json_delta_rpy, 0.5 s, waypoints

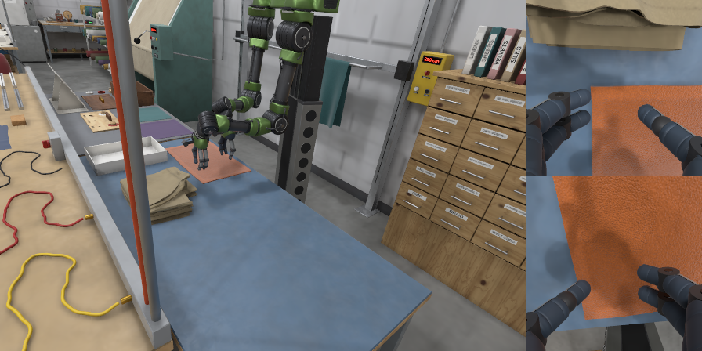R 340 160 92, 2 3 -100, 28 -96 -2, 46, tips 0 -32 145, 12 31 147, -12 31 146. L 492 247 93, 5 -2 -100, 26 -96 3, 46, tips 0 32 145, 12 -31 147, -12 -31 147. Base. Camera 677 1522 737, -33 -82 -47, -94 33 8

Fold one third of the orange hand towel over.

{"right": {"position": {"x": -90.4, "y": 21.9, "z": -16.9}, "rotation": {"roll": -1.6, "pitch": 0.9, "yaw": 3.6}, "thumb": {"thumb_x": 0.0, "thumb_y": -0.5, "thumb_z": 0.0}, "index": {"index_x": 0.0, "index_y": -0.4, "index_z": 0.0}, "middle": {"middle_x": 0.0, "middle_y": -0.4, "middle_z": 0.0}}, "left": {"position": {"x": -38.7, "y": 3.7, "z": -18.7}, "rotation": {"roll": 1.6, "pitch": 2.8, "yaw": 4.5}, "thumb": {"thumb_x": 0.0, "thumb_y": -0.4, "thumb_z": 0.0}, "index": {"index_x": 0.0, "index_y": 0.5, "index_z": 0.0}, "middle": {"middle_x": 0.0, "middle_y": 0.5, "middle_z": 0.0}}, "base": {"forward": 0.0, "left": 0.1, "turn_left": 0.0}}
